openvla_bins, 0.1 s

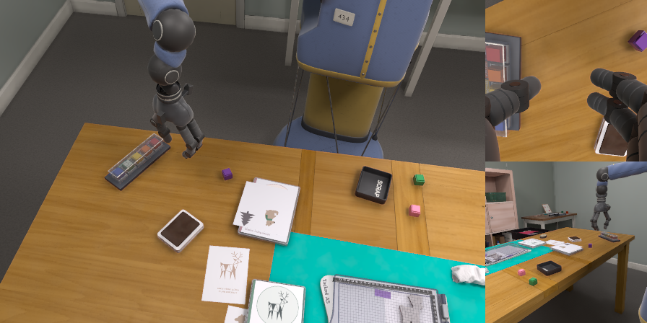R -177 -51 1206, 0 61 79, 83 43 -34, 54, tips 0 -40 177, 15 36 178, -15 36 178. Camera 1035, 1 -62 -78

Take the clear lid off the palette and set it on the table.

111 127 131 128 129 132 92 128 128 128 128 128 128 128 128 128
